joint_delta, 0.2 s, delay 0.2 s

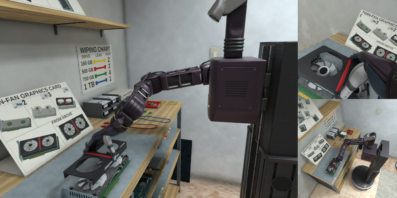R joints 82 -7 -97 86 39 -77 115, 486 228 81, 7 34 -94, 99 -11 3, 81, tips 13 -19 99, 18 94 102, 4 92 104, -10 95 99, -23 96 80. Torso joints 654. Base. Camera 176 749 442, 23 -93 -27, -97 -23 -3

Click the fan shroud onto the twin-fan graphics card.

R481486484497479499520500t499516505i500487504m500492501r500496501l500493505 B500500500
